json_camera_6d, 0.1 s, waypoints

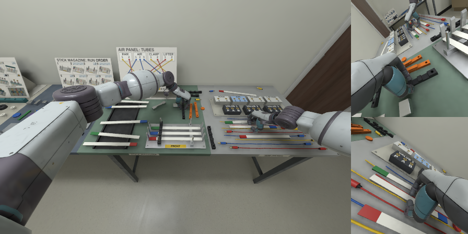R 496 65 771, 0 67 74, 1 -74 67, 5, tips 24 39 133, 27 74 135, 9 55 79. L 58 -71 864, 1 67 74, -100 5 -3, 3, tips 21 -40 153, 24 -73 155, 9 -54 81. Base. Head 0 48. Camera 1436, 0 -67 -74
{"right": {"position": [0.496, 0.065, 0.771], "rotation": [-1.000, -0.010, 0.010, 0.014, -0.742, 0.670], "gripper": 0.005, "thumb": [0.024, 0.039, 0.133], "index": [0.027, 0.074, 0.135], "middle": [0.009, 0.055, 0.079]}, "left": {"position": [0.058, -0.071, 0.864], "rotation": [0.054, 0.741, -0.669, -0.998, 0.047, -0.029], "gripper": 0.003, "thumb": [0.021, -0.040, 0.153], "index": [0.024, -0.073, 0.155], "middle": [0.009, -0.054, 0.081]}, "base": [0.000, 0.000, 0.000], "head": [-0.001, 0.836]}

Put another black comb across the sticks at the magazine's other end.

{"right": {"position": [0.497, 0.069, 0.773], "rotation": [-1.000, -0.009, -0.001, 0.006, -0.736, 0.677], "gripper": 0.000, "thumb": [0.025, 0.047, 0.130], "index": [0.028, 0.068, 0.133], "middle": [0.009, 0.055, 0.079]}, "left": {"position": [0.059, -0.106, 0.822], "rotation": [0.065, 0.745, -0.664, -0.998, 0.047, -0.044], "gripper": 0.000, "thumb": [0.023, -0.052, 0.150], "index": [0.025, -0.063, 0.152], "middle": [0.009, -0.054, 0.079]}, "base": [0.000, -0.001, 0.001], "head": [0.000, 0.835]}
